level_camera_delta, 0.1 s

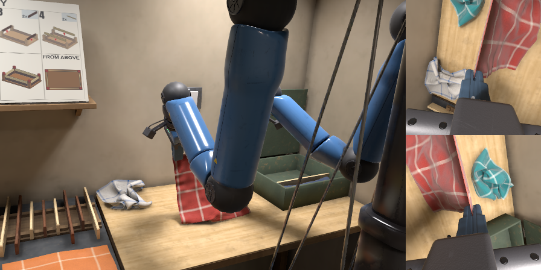R 134 340 1092, -32 90 28, -35 -39 85, 2. L -59 341 1004, 2 90 44, 41 40 -82, 2. Base. Camera 549, 1 26 97, 100 -5 0

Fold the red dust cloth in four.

R495472510506499503502 L497472506506496503503 B500500500
